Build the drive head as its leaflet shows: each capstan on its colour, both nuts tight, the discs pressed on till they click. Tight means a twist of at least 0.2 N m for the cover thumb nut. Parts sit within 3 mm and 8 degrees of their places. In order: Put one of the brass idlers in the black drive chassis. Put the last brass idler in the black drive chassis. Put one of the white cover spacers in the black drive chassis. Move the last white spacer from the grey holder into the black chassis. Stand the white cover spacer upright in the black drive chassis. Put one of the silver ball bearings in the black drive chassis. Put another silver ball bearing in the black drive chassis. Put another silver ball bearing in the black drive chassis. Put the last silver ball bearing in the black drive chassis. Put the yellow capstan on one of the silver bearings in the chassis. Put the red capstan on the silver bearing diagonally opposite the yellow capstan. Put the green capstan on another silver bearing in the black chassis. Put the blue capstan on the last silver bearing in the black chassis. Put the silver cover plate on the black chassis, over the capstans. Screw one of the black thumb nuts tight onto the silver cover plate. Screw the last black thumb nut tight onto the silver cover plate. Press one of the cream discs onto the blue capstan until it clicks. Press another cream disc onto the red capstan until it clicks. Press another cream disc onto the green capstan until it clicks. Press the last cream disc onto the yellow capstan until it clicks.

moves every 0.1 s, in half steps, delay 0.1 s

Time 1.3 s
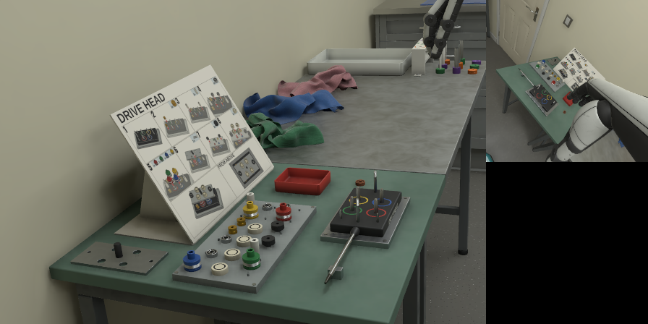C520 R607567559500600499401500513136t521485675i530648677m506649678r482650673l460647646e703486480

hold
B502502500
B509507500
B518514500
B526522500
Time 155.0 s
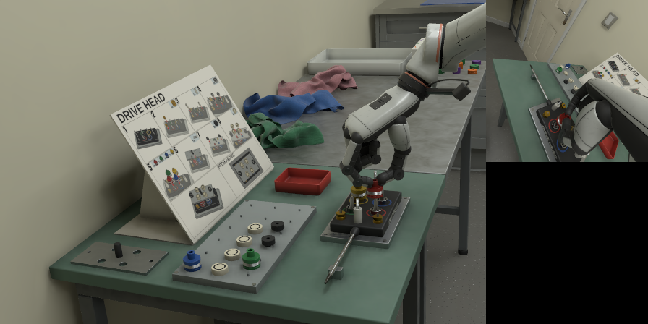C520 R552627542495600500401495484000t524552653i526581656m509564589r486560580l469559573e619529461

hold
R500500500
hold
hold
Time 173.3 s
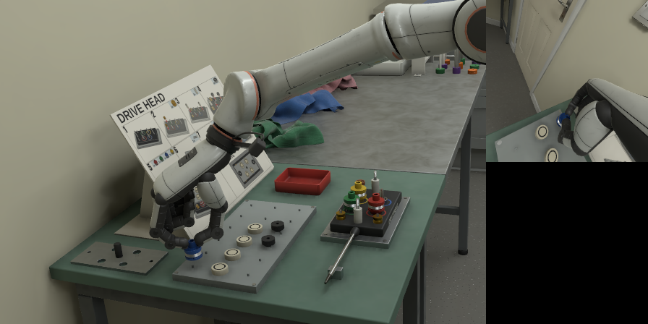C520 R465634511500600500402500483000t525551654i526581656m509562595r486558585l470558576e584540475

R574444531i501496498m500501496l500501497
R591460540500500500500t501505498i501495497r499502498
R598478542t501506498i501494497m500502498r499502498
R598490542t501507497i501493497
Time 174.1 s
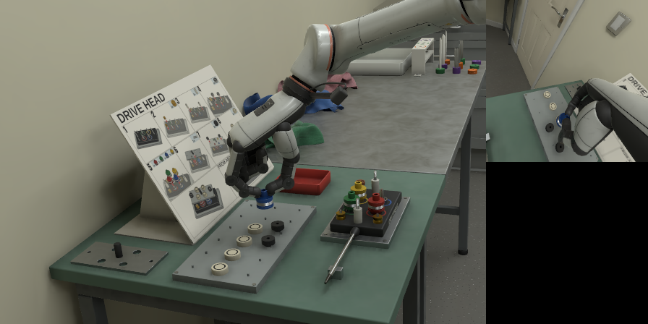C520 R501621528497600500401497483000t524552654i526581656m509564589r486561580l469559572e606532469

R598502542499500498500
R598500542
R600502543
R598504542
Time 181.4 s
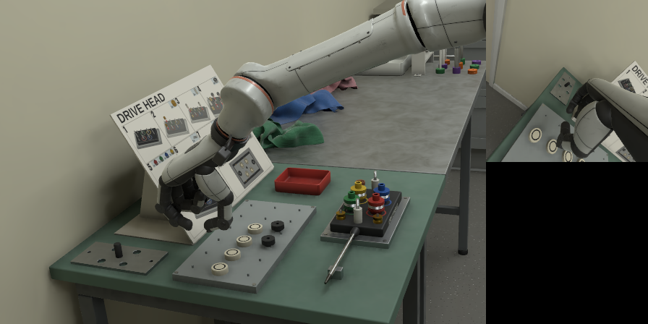C520 R465632518506599509409501540010t524544655i525590656m509561605r486557593l469556585e587537468

R398518526
R403516533
R413514538
R421514540500500504500
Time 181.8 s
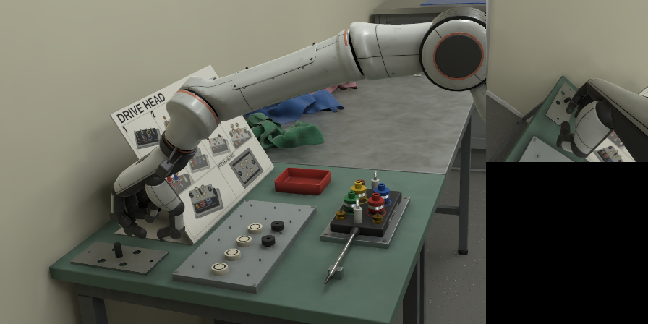C520 R446635521506599509409502541010t524544655i525590656m509561605r486557593l469556585e568550473

R439512538
R455508533
R470504524
R484504515
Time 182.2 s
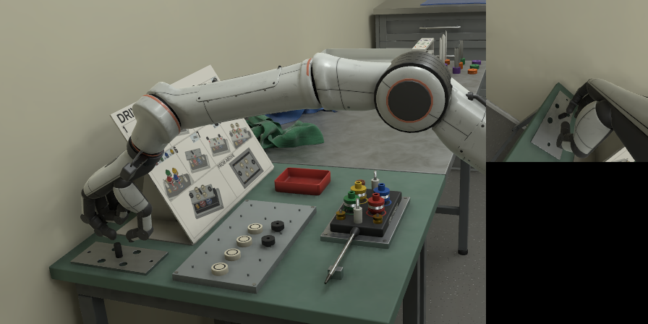C520 R429638530505599509409501540010t524544655i525590656m509561605r486557593l469556585e555564479

R494502509
hold
hold
hold
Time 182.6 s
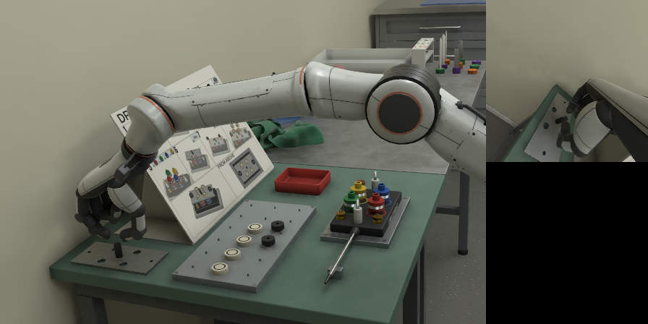C520 R426639532504599509408500540010t524544655i525590656m509561605r486557593l469556585e553568480

R500498500
hold
hold
hold
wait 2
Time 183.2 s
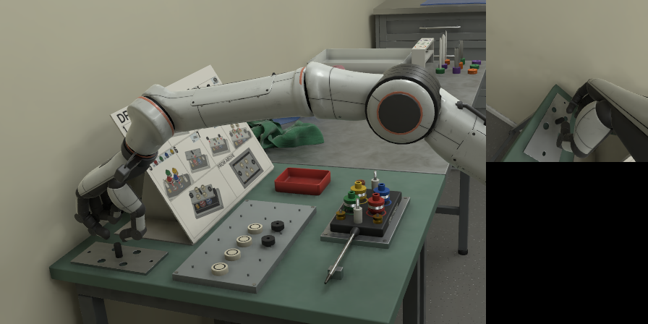C520 R426639532504599509409500540010t524544655i525590656m509561605r486557593l469556585e553568480

R504496500
hold
hold
hold
R502510499
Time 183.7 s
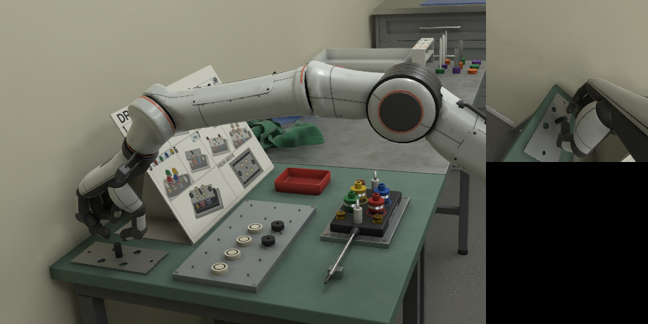C520 R427639532504599509409500540010t524544655i525590656m509561605r486557593l469556585e553567480

R501522497
R501532497
R502532499
R502524499
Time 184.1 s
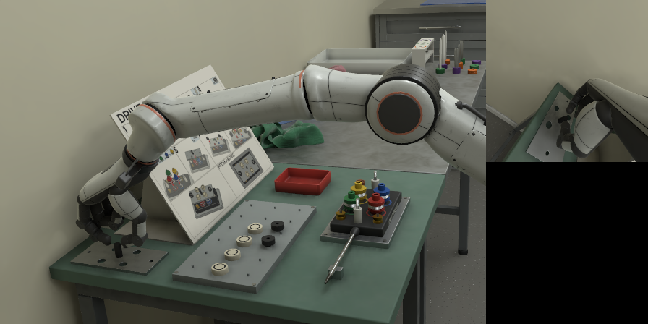C520 R426643532504599509409500540010t524544655i525590656m509561605r486557593l469556585e553568480

R502514499
hold
hold
hold
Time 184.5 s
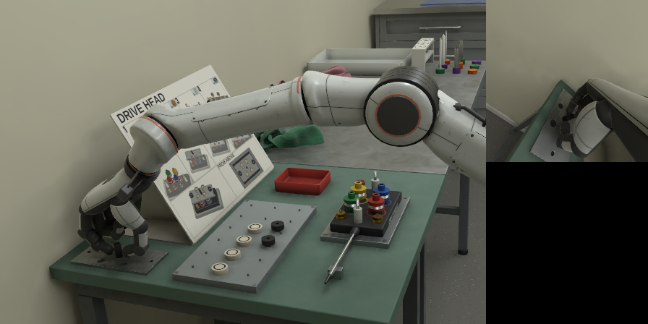C520 R426648532504599509409500540010t524544655i525590656m509561605r486557593l469556585e552569481

Rt500505500i500495500
hold
Ri500495500
Rt500502500i500495500
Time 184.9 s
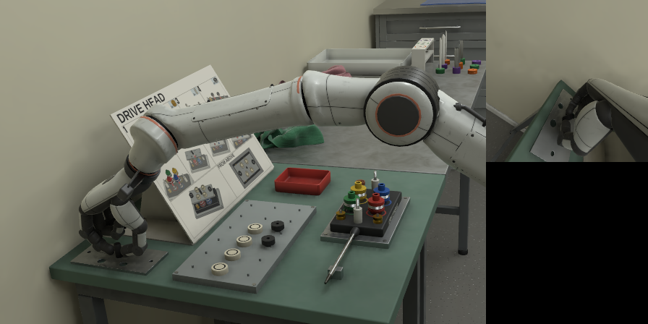C520 R426647532504599509409500540004t524548655i525586657m509561605r486557593l469556585e552569481

Rt500502500i501495500
Rt500503500i501495500
Rt500498500i501494500
Rt500502498i500496498r500500499l501500499
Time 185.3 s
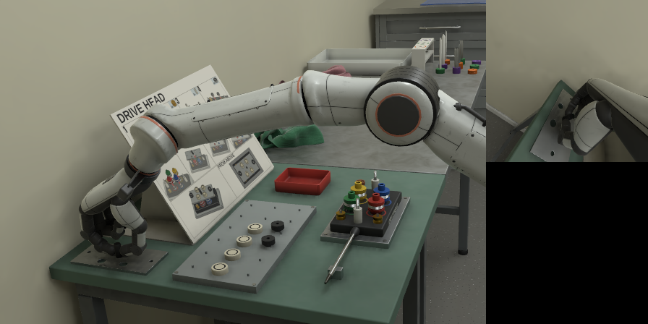C520 R426647532504599509409500540001t524549655i526582658m509561605r486557593l469556585e552569481

Rt501507496i501494495m500500496r500500496l501500496
Rt502512495i502492494m500500495
Rr500500496l501501496
R502492499i501491496m500500495r500500496l501501496
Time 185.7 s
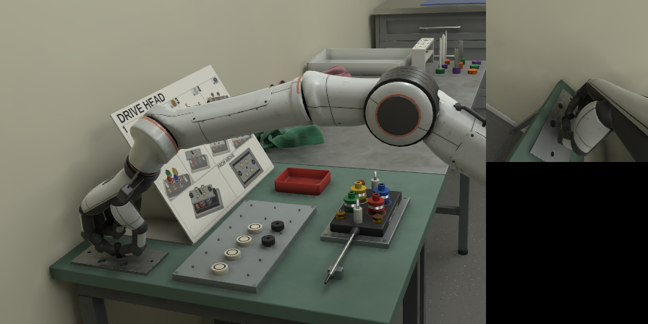C520 R426648532504599509409500540000t525550654i527580656m509562601r486557590l470556581e552569481

R502484499m500500496r500500496
R503476498m500500496r500501496l500501497
R508472495m500500496r500501496l500501497
R517468489
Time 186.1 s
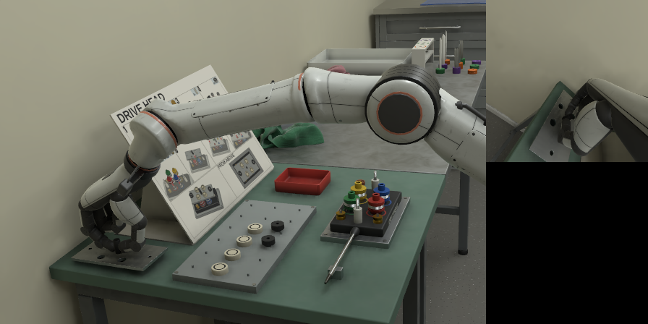C520 R427645531504599510409500540000t525551654i526580657m509562596r486558585l470557577e553568480

R526462486m500500496r499501496l500501497
R533458481
R542458476t501509496m500501497r499502498l500501498
R550460474
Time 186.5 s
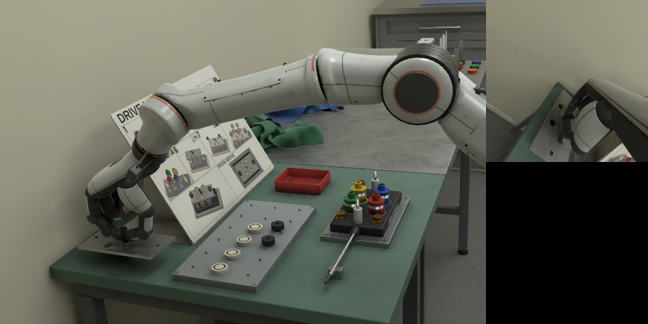C520 R432637528503599510409499540000t525551654i526580657m509562591r486559581l469559573e558560478

R560460472m500502498r500502499
R569460471
R577462473499502498500
R583466474499506498500
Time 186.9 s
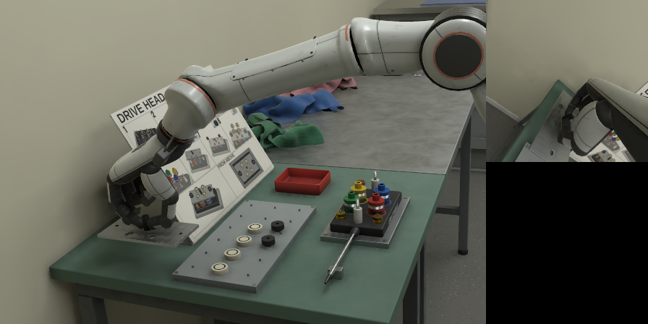C520 R446629522503599510409498541000t525551654i526580657m509564589r486561580l469559573e570548473

R586472479498514497500
R585478484500520496500
R585484492501526497500
R586490498501532497500
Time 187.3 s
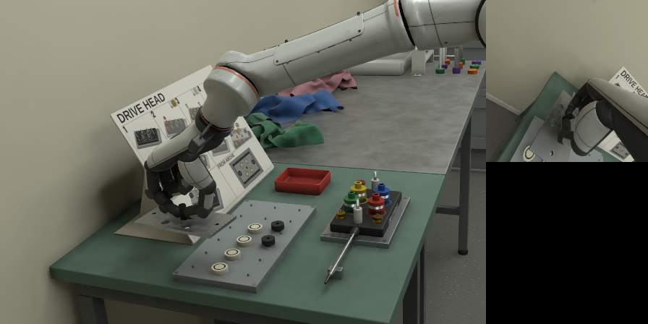C520 R464624518504599510414498551000t525551654i526580657m509564589r486561580l469559573e586537467

R587494502501534497500
R585498508501536497500
R585498515501536497500
R587498521500538496500
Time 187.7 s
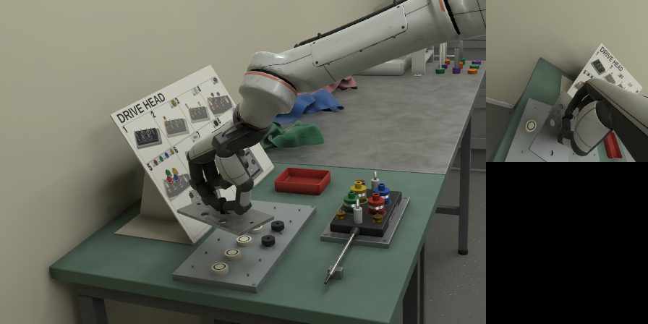C520 R480623519505599509428497569000t525551654i526580657m509564589r486561580l469559573e599532462

R584498525501536497500
R584498528501536497500
R581498532502536496500
R581498534502538496500
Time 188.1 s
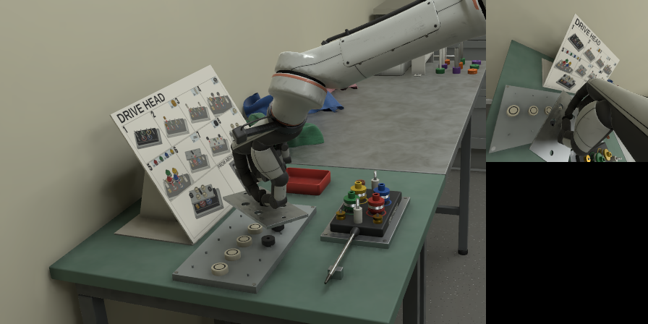C520 R501623525507600507452498588000t525551654i526580657m509564589r486561580l469559573e609530459

R580498537501536497500
R579498540501536497500
R578498541501538497500
R575498540502536496500
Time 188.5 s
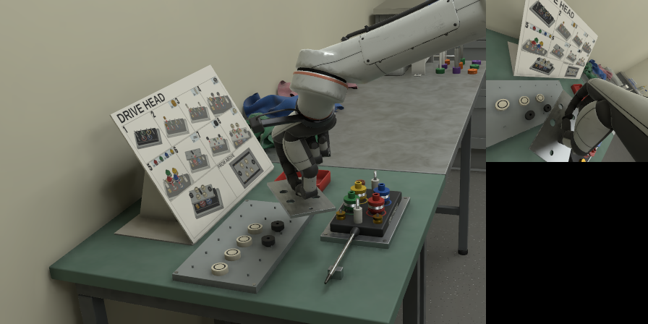C520 R516623532509600505474497597000t525551654i526580657m509564589r486561580l469559573e614529457

R575498540502536496500
R576498542502538499500
R572498540502536499500
R566500534502536496500
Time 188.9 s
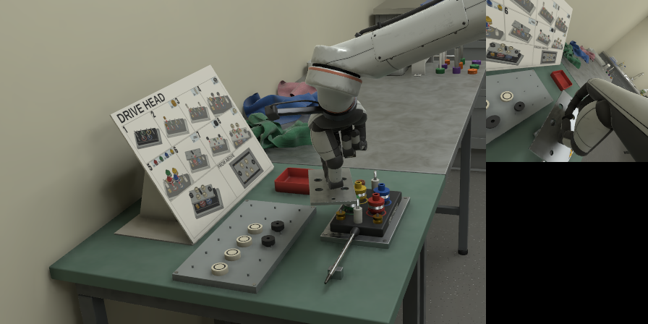C520 R534624541509600503504497600000t525551654i526580657m509564589r486561580l469559573e617529456

R558502528502538496500
R550502523501536497500
R542502518501532497500
R533502515502526499500
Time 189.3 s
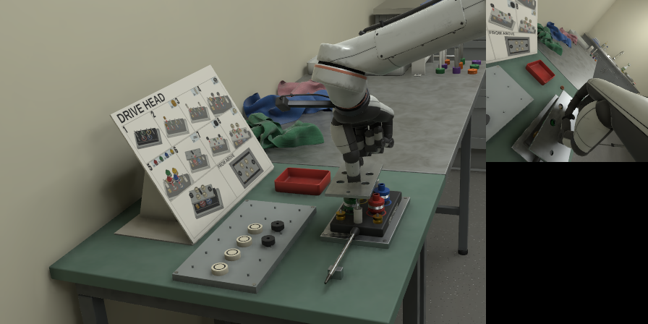C520 R546624547510599500530497595000t525551654i526580657m509564589r486561580l469559573e616529457

R523502509502520499500
R515500505501514497500
R509500504
Rt500509497i502490495
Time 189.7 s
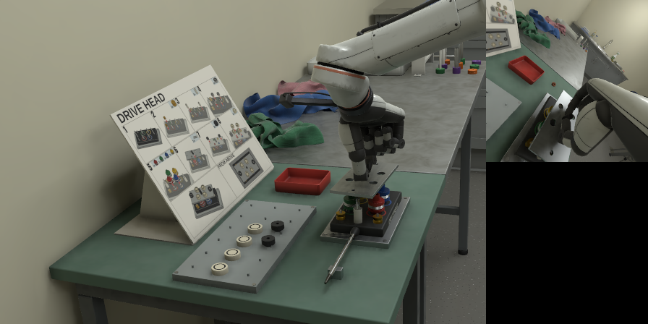C520 R551625549511599500543496590000t525551654i526580657m509564589r486561580l469559573e614529459

hold
hold
hold
hold
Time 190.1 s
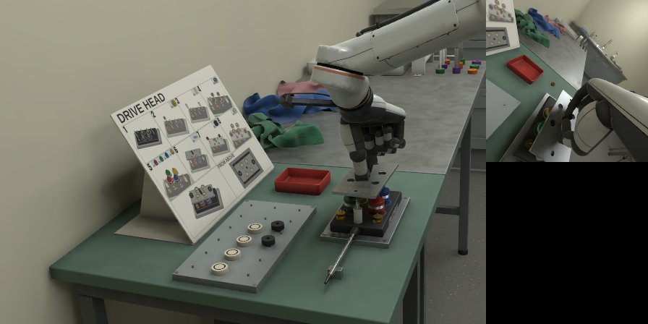C520 R551625549511599500543496590000t524551654i526580657m509564589r486561580l469559573e614530459

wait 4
R502498499502494499500
R501500497502490496500
R501504497503492498500
R499508498
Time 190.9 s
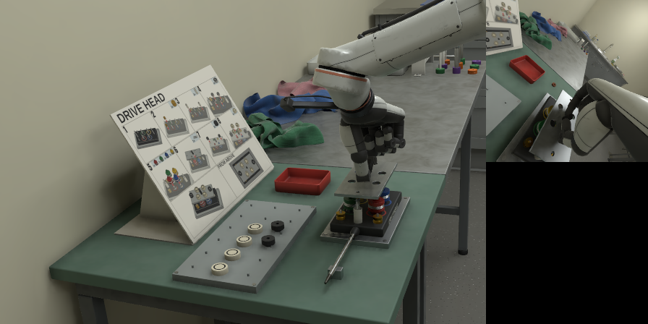C520 R551625549513599501538494592000t524551654i526580657m509564589r486561580l469559573e615529459

R500510500500500500500
R500510500
R502510499
R502508499
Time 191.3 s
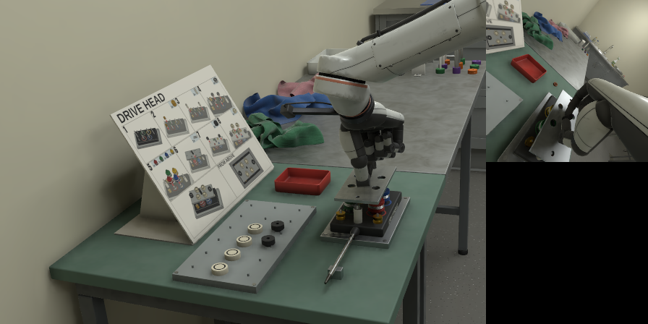C520 R551628549513599502538493592000t524551654i526580657m509564589r486561580l469559573e614530459

R500508500
R500508500
R502510499
R502508499
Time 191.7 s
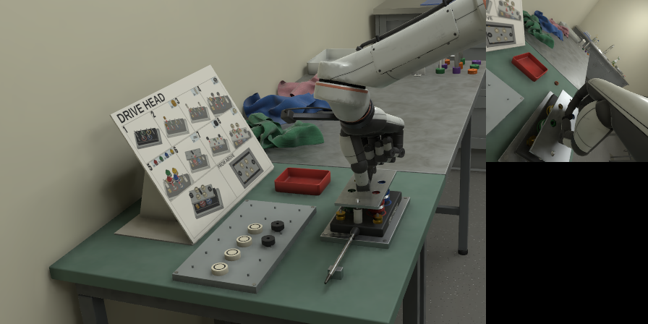C520 R551630549513599502538493592000t524551654i526580657m509564589r486561580l469559573e613530460

R502510499
R500508500
hold
R501504497
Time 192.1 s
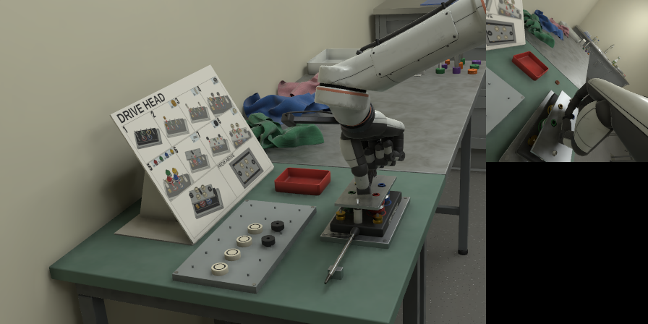C520 R551632549513599502538493592000t524551654i526580657m509564589r486561580l469559573e613530460

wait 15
Rt501505498i501493496
R502498499t500501499i500498499
R502496499t500499500i500501500
R500494500t500499500i500501500
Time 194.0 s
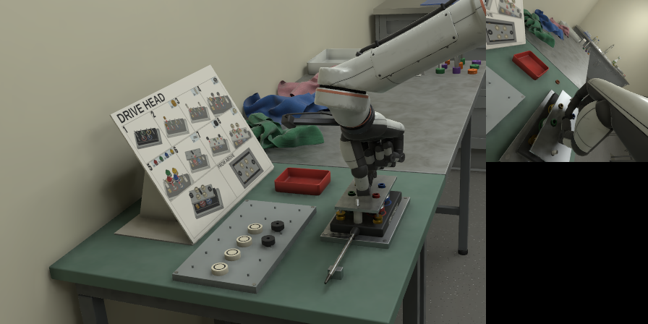C520 R551632549513599502538493592001t524551654i526581657m509564589r486561580l469559573e613530460

R500486500t500498500i500502500
R500478500t500498500i500502500
R492464498501504502500t500493500i499508499m500499504r500499502l500499502
R480456494499508503500t500489500i499512499m500498509r500498506l500498505
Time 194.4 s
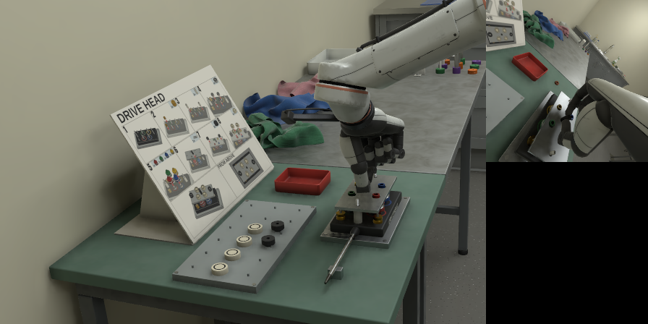C520 R551630549513599502538493592004t524548654i526583657m509564589r486561580l469559573e613530459

R459464491499514503500t500492500i499509499m500497511r500498505l500498504
R438480487500522504500m500499510r500498509l501498507
R419504485502528506500m500500507l501500504
R408524482500532507500r500499506l500501504
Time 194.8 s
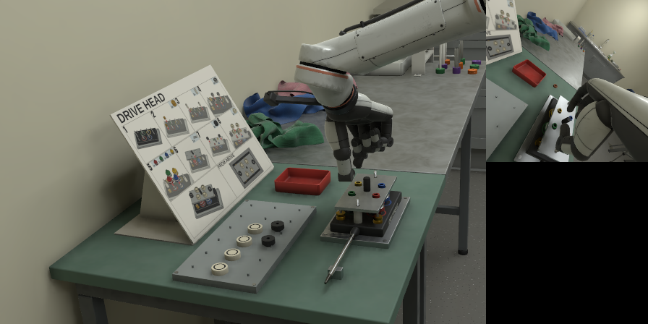C520 R543622547510599501548494588017t524539654i524594656m509561601r486558587l469557578e609530462

R408538482500534507500m500501502r500500503l500500502
R406544481501534509500r500500502l500500502
R408548482501532509500m500500501
R414546483501530509500l501499501
